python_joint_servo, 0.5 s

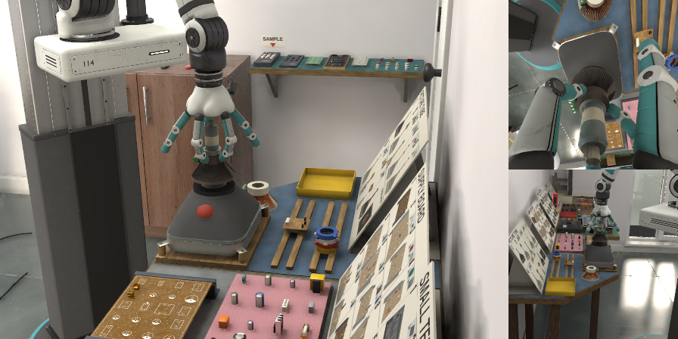R joints -11 29 123 0 27 37, 482 86 210, 0 0 -100, 90 -44 0, 46, tips 0 -31 146, 98 -32 141, 19 25 146, -19 26 146, -99 -32 140. Torso joints 809. Base. Camera 1675 -618 710, -77 52 -37, 57 82 -2
arm.servo_j([-0.197, 0.513, 2.150, 0.007, 0.479, 0.641])
arm.gripper.move(0.046)
arm.move_thumb(0.000, -0.031, 0.146)
arm.move_index(0.098, -0.032, 0.141)
arm.move_middle(0.019, 0.025, 0.146)
arm.move_ring(-0.019, 0.026, 0.146)
arm.move_little(-0.099, -0.032, 0.140)
torso.move(0.809)
base.move(0.000, 0.000, 0.000)

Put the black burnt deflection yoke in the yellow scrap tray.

arm.servo_j([-0.198, 0.252, 2.145, 0.005, 0.744, 0.645])
arm.gripper.move(0.032)
arm.move_thumb(0.000, -0.013, 0.137)
arm.move_index(0.089, -0.029, 0.145)
arm.move_middle(0.009, 0.012, 0.140)
arm.move_ring(-0.009, 0.011, 0.139)
arm.move_little(-0.093, -0.030, 0.144)
